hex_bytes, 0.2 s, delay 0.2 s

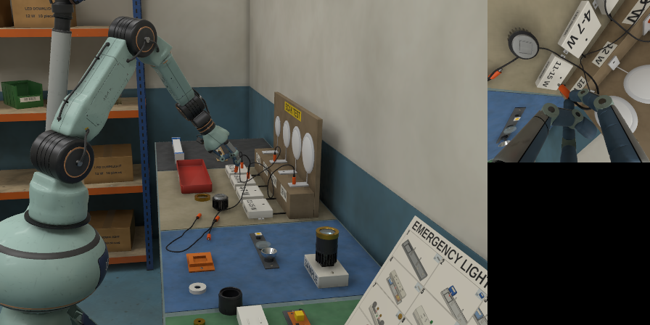R -31 500 1757, 57 81 15, 78 -59 21, 16, tips 0 28 102, 8 5 146, -9 5 147. Base. Camera 673, 0 27 96, 100 0 0

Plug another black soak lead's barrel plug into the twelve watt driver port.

7B2805A5273A7438C0FDF800800800800800800800800800800800800
